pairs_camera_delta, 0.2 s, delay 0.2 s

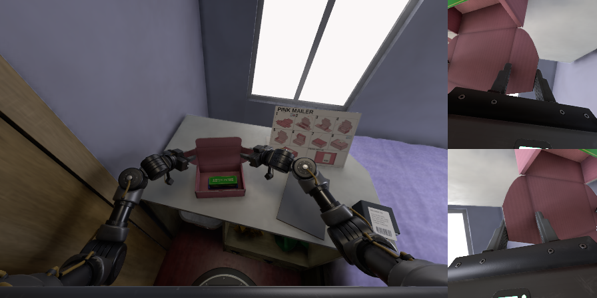R 111 17 804, -50 -13 86, -80 46 -39, 48. L -162 30 794, 42 -17 89, -86 -38 33, 41. Base. Head 0 49. Camera 779, 0 -66 -75

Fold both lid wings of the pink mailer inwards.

R: position x=-12 y=+16 z=-12 rotation rx=-0.1 ry=-0.3 rz=-0.4 grip=-48 | L: position x=+14 y=+15 z=-11 rotation rx=+0.0 ry=+0.3 rz=+0.3 grip=-27 | base forward=+0 left=+0 turn_left=+0.0 | head pan=+0.2 tilt=-0.1
